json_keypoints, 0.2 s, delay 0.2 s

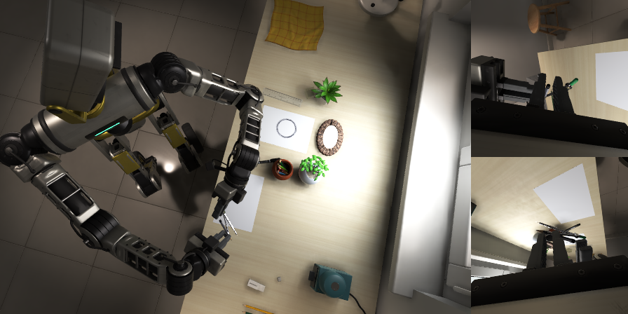R 528 123 943, -9 59 -81, -88 -42 -21, 12. L 458 142 940, 42 -71 -57, -8 59 -80, 14. Camera 481 195 1803, -17 9 -98, 50 86 0
{"right": {"points": [539.2, 53.1, 1039.8, 542.2, 130.0, 946.4, 514.4, 116.7, 939.9]}, "left": {"points": [407.3, 227.5, 1008.1, 456.5, 152.4, 926.7, 459.1, 132.4, 953.6]}}

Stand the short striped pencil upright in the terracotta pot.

{"right": {"points": [538.9, 52.8, 1040.1, 537.7, 126.6, 944.9, 518.8, 119.8, 942.0]}, "left": {"points": [404.2, 229.6, 1008.6, 456.5, 155.5, 928.3, 459.5, 135.8, 955.5]}}
